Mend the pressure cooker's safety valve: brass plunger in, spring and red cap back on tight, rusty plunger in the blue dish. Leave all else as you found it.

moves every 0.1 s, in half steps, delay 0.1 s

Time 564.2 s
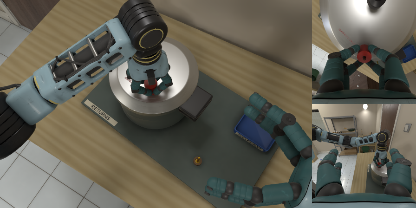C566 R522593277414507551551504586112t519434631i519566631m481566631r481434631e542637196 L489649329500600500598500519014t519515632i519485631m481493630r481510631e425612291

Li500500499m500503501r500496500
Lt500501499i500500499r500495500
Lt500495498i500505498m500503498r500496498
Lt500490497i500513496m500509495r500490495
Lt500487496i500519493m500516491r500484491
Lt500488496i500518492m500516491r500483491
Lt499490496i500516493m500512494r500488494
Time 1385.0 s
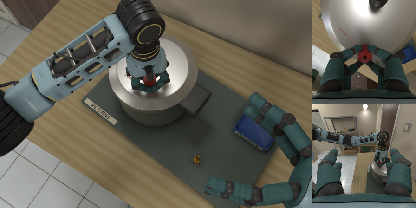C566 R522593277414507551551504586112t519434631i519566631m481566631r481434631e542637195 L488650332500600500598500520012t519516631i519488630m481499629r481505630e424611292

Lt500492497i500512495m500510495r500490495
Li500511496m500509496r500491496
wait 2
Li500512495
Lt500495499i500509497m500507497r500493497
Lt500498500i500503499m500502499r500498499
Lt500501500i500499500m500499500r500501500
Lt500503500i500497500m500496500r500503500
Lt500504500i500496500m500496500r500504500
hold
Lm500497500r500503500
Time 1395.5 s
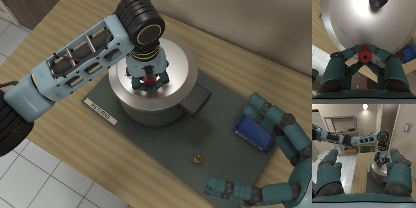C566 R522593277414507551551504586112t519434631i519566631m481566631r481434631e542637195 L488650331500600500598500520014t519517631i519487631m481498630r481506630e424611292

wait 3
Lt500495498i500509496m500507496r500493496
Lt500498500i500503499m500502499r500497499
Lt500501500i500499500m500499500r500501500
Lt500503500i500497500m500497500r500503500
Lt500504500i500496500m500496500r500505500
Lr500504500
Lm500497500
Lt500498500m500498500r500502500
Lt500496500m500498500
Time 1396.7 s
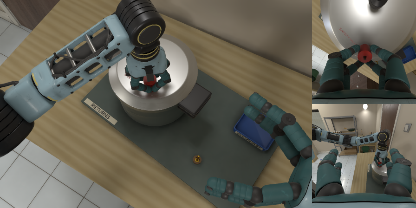C566 R522593277414507551551504586112t519434631i519566631m481566631r481434631e542637195 L488650332500600500598500520021t519520631i519483631m481494629r481510630e424611292

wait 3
Lt499500500i500505500m500501502r500499501
Lr500498501
Li500505500m500502501
Li500500499r500496501
Li500500499m500502500r500495500
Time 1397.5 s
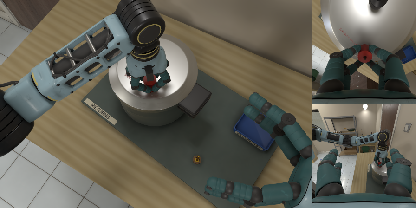C566 R522593277414507551551504586112t519434631i519566631m481566631r481434631e542637195 L488649332500600500598500520016t518518631i519486631m481494631r481509632e424611292

Lr500495500
Lt500496499i500508498m500506497r500494497
Lt500491497i500515495m500513494r500488494
Lt500488495i500520492m500518490r500483490
Lt500492497i500512495m500512494r500488494
Li500512495m500507496r500492496
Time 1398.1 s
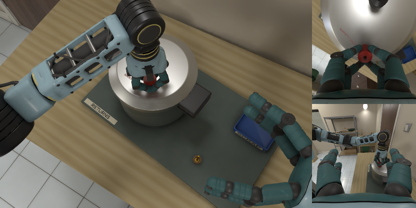C566 R522593277414507551551504586112t519434631i519566631m481566631r481434631e542637195 L488650332500600500598500520011t519516631i519489631m481499629r481505630e424611292

Lm500508496
Lt500493498
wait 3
Lt500495499i500508497m500506497r500493497
Lt500498499i500503499m500502499r500498499
Lt500501500i500499500m500499500r500501500
Lt500503500i500497500m500497500r500504500
Lt500504500i500496500m500496500r500504500
Lr500504500
Lt500501500m500497500
Lt500497500r500502500
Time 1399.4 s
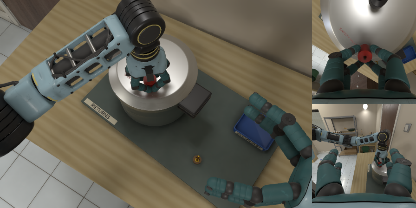C566 R522593277414507551551504586112t519434631i519566631m481566631r481434631e542637195 L488650332500600500598500520021t519521631i519484631m481495630r481510630e424611292

Lt500496500m500498500
hold
Lr500501500
hold
Lt499500500i500505500m500501502r500498501
hold
Li500505500m500502501r500497501
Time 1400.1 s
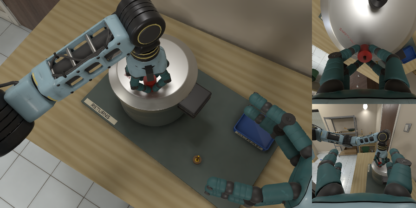C566 R522593277414507551551504586112t519434631i519566631m481566631r481434631e542637195 L488649332500600500598500520016t518518631i519486631m481494631r481510631e424611292

Li500500499m500502500r500495500
Li500499500r500494500
Lt500495499i500508497m500507497r500493497
Lt500491497i500515494m500513493r500488493
hold
Lt500492497i500514495m500513494r500488494
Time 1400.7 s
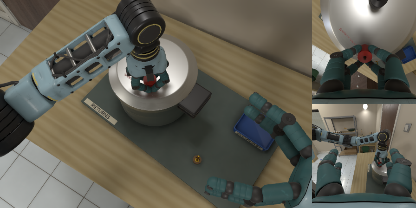C566 R522593277414507551551504586112t519434631i519566631m481566631r481434631e542637195 L488650332500600500598500520012t518516631i519488631m481498629r481505630e424611292

Lm500508497r500491496
Li500513495m500509496
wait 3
Lt500494498i500510496m500507496r500493496
Lt500498500i500503499m500502499r500497499
Lt500501500i500499500m500499500r500501500
Lt500503500i500497500m500497500r500504500
Lt500504500i500496500m500495500r500505500
Lm500496500r500504500
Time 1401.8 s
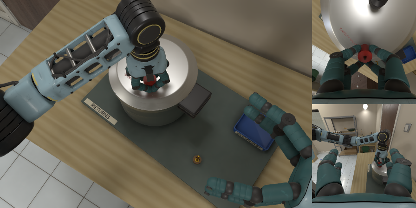C566 R522593277414507551551504586112t519434631i519566631m481566631r481434631e542637195 L488650331500600500598500520018t519519631i519485631m481496630r481508630e424611292

hold
Lt500498499m500498500r500502500
Lt500496499
Lt500496500
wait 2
Lt500501500i500505499m500501501r500498501
Li500505500
Li500505500m500502501r500497501
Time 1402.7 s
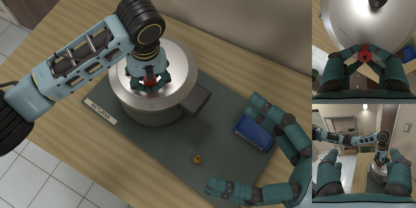C566 R522593277414507551551504586112t519434631i519566631m481566631r481434631e542637195 L488649332500600500598500520016t519518631i519486631m481494630r481510631e424611292

Li500499500m500502501r500496500
Lr500495500
Lt500498499i500505498m500503498r500496498
Lt500493498i500513496m500509495r500490495
Lt500492497i500515494m500512493r500487493
Li500513495
Lm500511495
hold
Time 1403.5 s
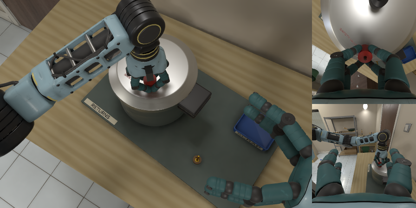C566 R522593277414507551551504586112t519434631i519566631m481566631r481434631e542637195 L488650332500600500598500520014t519517630i519487631m481495631r481509631e424611292

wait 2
Lt500496499i500509496m500508496r500491496
Lt500499500i500503499m500503499r500497499
Lt500501500i500499500m500499500r500501500
Lt500503500i500497500m500497500r500503500
Lm500497500
hold
Li500499500r500502500
Lt500497500
Lt500495500
hold
Lr500501500
Lt500497499
Lt499501500i500504500m500504500r500496500
hold
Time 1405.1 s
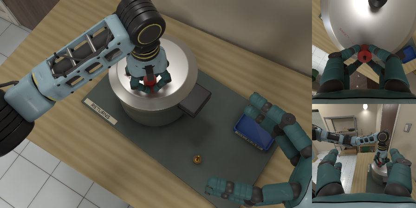C566 R522593277414507551551504586112t519434631i519566631m481566631r481434631e542637195 L488650332500600500598500520015t519516630i519485631m481492631r481511631e424611292

Li500505500
Lt500501501i500499500r500495500
Li500502499r500498499
Lt500495498i500508496m500508496r500492496
Lt500491497i500514495m500513494r500488494
Lt500492497i500513495m500512494
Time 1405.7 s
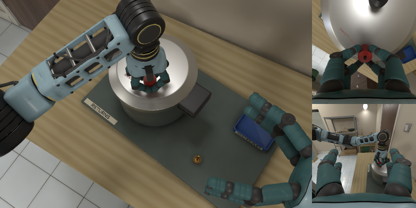C566 R522594277414507551551504586112t519434631i519566631m481566631r481434631e542637195 L488650332500600500598500520012t519517630i519488630m481496631r481508631e424611292

Lr500488494
Lt500493497i500512495m500507496r500492496
Lm500509495r500490495
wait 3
Lt500495499i500510497m500507497r500492497
Lt500498500i500503499m500502499r500497499
Lt500501500i500499500m500499500r500501500
Lt500503500i500497500m500497500r500503500
Li500497500m500497500r500504500
Lt500502500
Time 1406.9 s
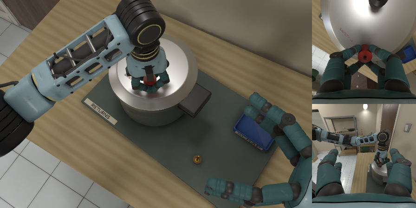C566 R522593277414507551551504586112t519434631i519566631m481566631r481434631e542637195 L488650331500600500598500520017t519518630i519486631m481497630r481507630e424611292

Lm500497500r500503500
Lt500498500
Lt500496500
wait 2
Lt500497499
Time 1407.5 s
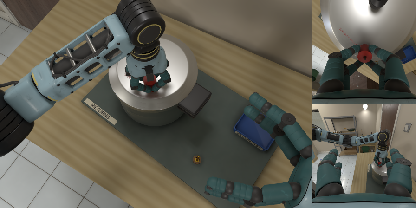C566 R522593277414507551551504586112t519434631i519566631m481566631r481434631e542637195 L488650332500600500598500520016t519517631i519484631m481494630r481510630e424611292

Lt499501500i500505500m500501501r500498501
hold
Li500505500m500502502r500497501
Li500499500m500502501r500496501
Li500502499m500499500r500499499
Lt500495498i500509496m500506496r500492496
Lt500491497i500516493m500513493r500487493
Li500514494m500512494
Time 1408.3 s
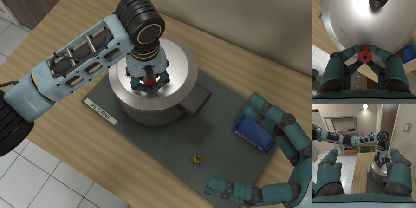C566 R522594277414507551551504586112t519434631i519566631m481566631r481434631e542637195 L488650332500600500598500520013t518517630i519487631m481495630r481508631e424611292

Lt500494498i500513495
Lt500494498m500507497r500492496
Lm500507496r500491496
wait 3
Lt500496499i500509497m500506498r500493497
Lt500499500i500503499m500502499r500498499
Lt500501500i500499500m500499500r500501500
Lt500503500i500497500m500496500r500504500
Lt500503500i500497500
hold
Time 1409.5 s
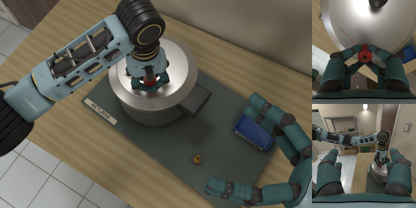C566 R522593277414507551551504586112t519434631i519566631m481566631r481434631e542637195 L488650331500600500598500520019t519520630i519485631m481495629r481508630e424611292

Lr500502500
Lt500497500m500499500
Lt500495500r500501500
Lr500501500
hold
Lt500498499
Lt499500500i500506500m500501502r500498501
Lt500501500
Li500503500m500502502r500497501
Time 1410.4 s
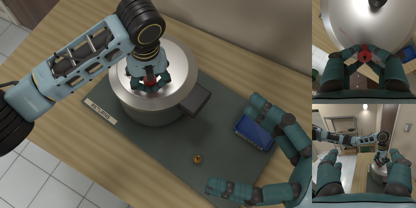C566 R522593277414507551551504586112t519434631i519566631m481566631r481434631e542637195 L488649332500600500598500520015t519517631i519486632m481494630r481509631e424611292

Li500500499m500502500r500495500
Lt500498500i500506498m500503499r500496499
Lt500494498i500512495m500509495r500491495
Lt500491497i500516494m500512493r500488493
Li500514494
Lm500512494r500488494
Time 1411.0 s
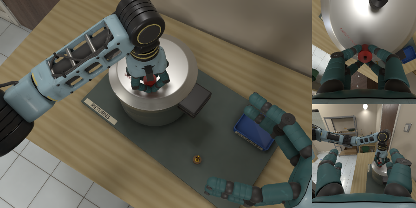C566 R522593277414507551551504586112t519434631i519566631m481566631r481434631e542637195 L488650332500600500598500520011t519516630i519489631m481498629r481506630e424611292

Li500514494r500490495
Li500513495m500508496r500490496
Lt499493498
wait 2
Li500514494m500509495
Lt500496499i500507498m500505498r500495498
Lt501500500i500501500m500500501r500501500
Lt500502500i500498500m500498500r500502500
Lt500504500i500496500m500496500r500505500
Lt499504500m500496500
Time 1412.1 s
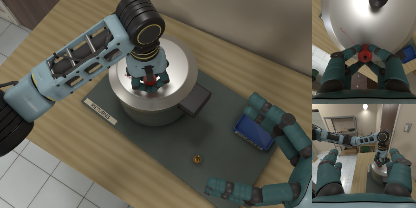C566 R522593277414507551551504586112t519434631i519566631m481566631r481434631e542637195 L488649331500600500598500520016t519519631i519486632m481497630r481507630e424611292

Lm500496500r500504500
Lt500499500m500497500r500503500
Lt500495500
Lr500501500
hold
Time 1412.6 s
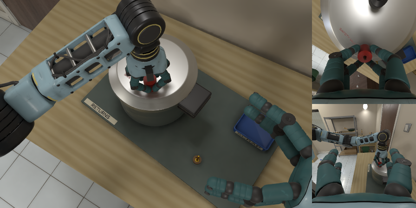C566 R522593277414507551551504586112t519434631i519566631m481566631r481434631e542637195 L488650332500600500598500520018t519518631i519484632m481493630r481511630e424611292

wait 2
Lt499500500i500507499m500501501r500497501
hold
Lm500502502r500497501
Li500500499m500502501r500495500
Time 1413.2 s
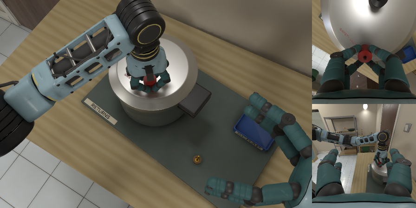C566 R522593277414507551551504586112t519434631i519566631m481566631r481434631e542637195 L488649332500600500598500520015t518518631i519487632m481494631r481509632e424611292

Lt500498499i500504498m500501499r500496498
Lt501493497i500512495m500507495r500490495
Lt501489496i500518492m500514492r500485492
hold
Lt500493498i500514494m500510495r500489494
Lm500506497r500492496
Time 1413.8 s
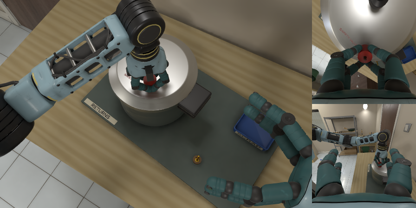C566 R522593277414507551551504586112t519434631i519566631m481566631r481434631e542637195 L488650332500600500598500520011t519516630i519488631m481498629r481505630e424611292

Li500513495m500506497r500491496
Lt499493498m500507497
hold
Li500514494m500508496r500490495
Li501515494
Lt499492497r500489494
Lt500494498i500512496m500506497r500492496
Lt500498500i500504499m500502499r500497499
Lt500501500i500499500m500499500r500501500
Lt500503500i500497499m500497500r500504500
Lt500504500i500496499m500496500r500504500
hold
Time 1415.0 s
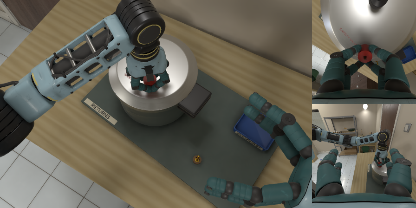C566 R522593277414507551551504586112t519434631i519566631m481566631r481434631e542637195 L488650331500600500598500520017t519519631i519485631m481496629r481507630e424611292

Lm500497500r500503500
Lt500498500m500498500
Lt500496499r500502500
Lm500499500
hold
Lt500498500
Lt499502501i500504500m500500502r500499501
Lr500498501
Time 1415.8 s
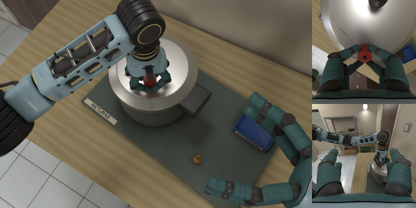C566 R522593277414507551551504586112t519434631i519566631m481566631r481434631e542637195 L488649332500600500598500520017t518519631i519486631m481493630r481510631e424611292

Li500504500m500501502
Lt500501500i500499500m500503501r500496501
Li500499500r500495500
Lr500495500
Lt500495499i500507498m500506497r500494497
Lt500492497i500513495m500512494r500489494
Lt500491497i500514495m500513493r500488493
Li500513495r500488494
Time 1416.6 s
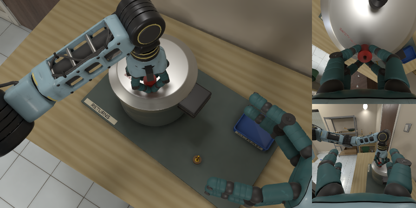C566 R522593277414507551551504586112t519434631i519566631m481566631r481434631e542637195 L488650332500600500598500520012t519517630i519488630m481495631r481507631e424611292

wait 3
Lt500495499i500509497m500509496r500491496
Lt500498500i500503499m500503499r500497499
Lt500501500i500499500m500499500r500501500
Lt500503500i500497500m500497500r500503500
Lm500497500r500503500
Lt500502500
Li500499500r500502500
Lt500498500
Lt500495500
Lr500501500
hold
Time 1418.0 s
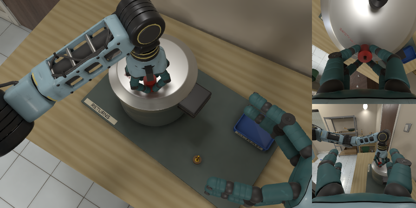C566 R522593277414507551551504586112t519434631i519566631m481566631r481434631e542637195 L488650332500600500598500520016t519517631i519484631m481492631r481511631e424611292

Lt500498499
Lt499500500i500505500m500504500r500496500
Lt500501500r500495500
hold
Li500499500r500494500
Lt500495499i500506498m500506497r500494497
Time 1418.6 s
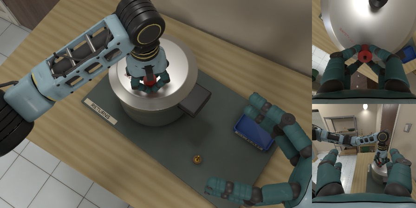C566 R522593277414507551551504586112t519434631i519566631m481566631r481434631e542637195 L488649332500600500598500520016t519518631i519486631m481494632r481508632e424611292

Lt500491497i500513495m500513494r500488494
Li500514494m500513493
Lr500488494
Lt500492497i500514494m500508496r500491496
Li500513495m500509496
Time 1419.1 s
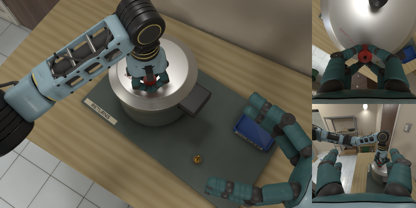C566 R522593277414507551551504586112t519434631i519566631m481566631r481434631e542637195 L488650332500600500598500520015t519517631i519487631m481498630r481506630e424611292

Lt499493498r500490495
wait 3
Lt500494498i500510496m500507496r500493496
Lt500498499i500503499m500502499r500497499
Lt500501500i500499500m500499500r500501500
Lt500503500i500497500m500496500r500503500
Lt500504500i500496500m500495500r500505500
hold
hold
Lt500498500m500498500r500502500
Lt500496500
hold
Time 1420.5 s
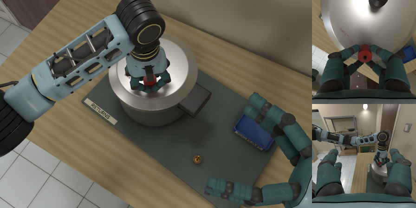C566 R522593277414507551551504586112t519434631i519566631m481566631r481434631e542637195 L488650332500600500598500520020t519520631i519483631m481494630r481510630e424611292

hold
Lt500498500
Lt500501500i500506499m500502501r500498501
Li500506500
Lm500503501r500497501
Li500499500r500496500
Lr500495500
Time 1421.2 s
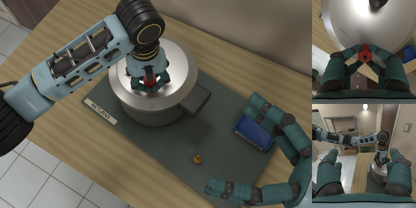C566 R522593277414507551551504586112t519434631i519566631m481566631r481434631e542637195 L488649332500600500598500520017t519519631i519486631m481494631r481509632e424611292

Lt500498499i500506498m500504498r500496498
Lt500494498i500513495m500510495r500490495
Lt500492497i500516494m500513493r500488493
Lr500488494
Li500513495
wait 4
L500498498
hold
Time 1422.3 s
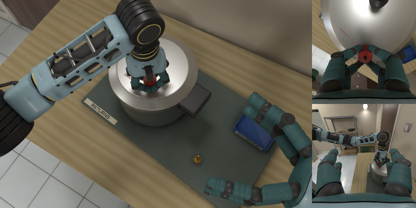C566 R522593277414507551551504586112t519434631i519566631m481566631r481434631e542637195 L488650332500600500598500520011t519516630i519489631m481496630r481508631e424611292

hold
L500498500t499493498i500514494m500510495r500489495
Lt499492498i500516493m500511494r500488494
Lt500491497i500518491m500513492r500486492
Lt500491497
hold
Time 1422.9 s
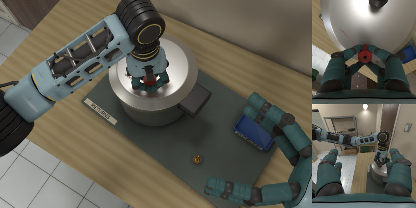C566 R522593277414507551551504586112t519434631i519566631m481566631r481434631e542637196 L488650332500600500598500520012t519516630i519488631m481499629r481505630e425611292

Lm500513493r500486493
Lt500496499i500509497m500507497r500493497
Lt500501500i500499500m500499500r500501500
Lt500502500i500498500m500498500r500502500
Lt500504500i500497500m500496500r500504500
Lt500503500
Lt500501500m500497500r500504500
Lt500497500
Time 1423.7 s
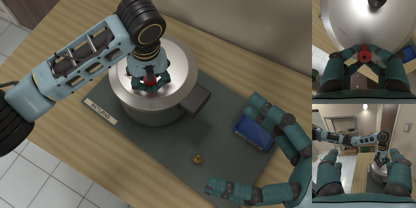C566 R522593277414507551551504586112t519434631i519566631m481566631r481434631e542637195 L488650332500600500598500520019t519520630i519484631m481495629r481509630e425611292

Lt500495500i500500499
hold
hold
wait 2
Lt499502501i500499501m500501502r500499502
